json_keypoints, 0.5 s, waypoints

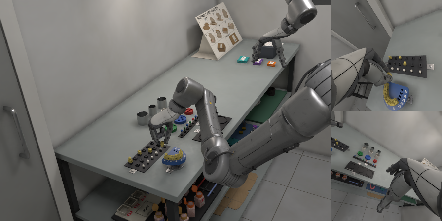R 515 -249 308, 0 0 -100, 100 0 0, 104, tips 9 -10 133, 25 112 135, 7 113 135, -11 113 131. L 692 188 100, 1 -1 -100, -61 -79 0, 2, tips 16 -37 134, 17 -63 135, 7 -48 70, -11 -45 62. Base. Camera -137 938 843, 64 -60 -48, -72 -69 -8
{"right": {"points": [515.3, -249.4, 427.9, 453.2, -249.4, 308.0, 576.9, -249.4, 307.8], "thumb": [8.8, -10.0, 133.1], "index": [24.9, 112.2, 134.9], "middle": [6.5, 112.7, 135.3], "ring": [-11.4, 113.1, 131.3]}, "left": {"points": [690.5, 189.0, 219.9, 685.0, 179.2, 99.9, 698.5, 196.6, 99.9], "thumb": [16.3, -37.4, 134.5], "index": [17.4, -63.0, 135.4], "middle": [7.1, -48.2, 70.1], "ring": [-10.8, -45.5, 62.2]}, "base": [0.0, 0.0, 0.000]}

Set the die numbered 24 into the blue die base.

{"right": {"points": [515.3, -249.2, 428.0, 453.2, -249.4, 308.1, 576.9, -249.3, 307.8]}, "left": {"points": [647.9, 152.7, 211.3, 645.0, 143.2, 91.3, 651.5, 162.4, 91.3], "thumb": [17.2, -45.2, 132.3], "index": [18.7, -55.0, 133.0], "middle": [7.1, -48.2, 69.9]}, "base": [0.0, 0.1, 0.000]}
